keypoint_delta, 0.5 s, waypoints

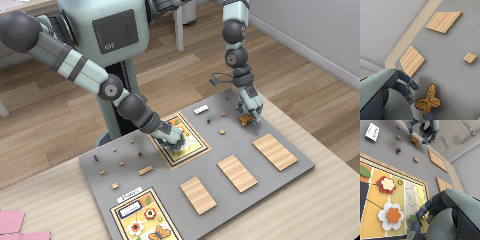R -58 685 531, 0 100 0, 99 0 -16, 2, tips 13 27 90, 15 48 92, 6 36 58, -8 35 51. L 184 681 639, 0 100 0, -51 0 86, 30, tips 13 -10 91, 13 -69 91, 6 -36 63, -8 -34 55. Base. Camera 1516, -4 73 68, 100 5 0

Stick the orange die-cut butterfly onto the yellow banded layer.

R499514499504500499495500501t500502499i500498498m500500500r500500500 L500513500504499492496499507t501495500i501507500m500500500r500500500 B500500500
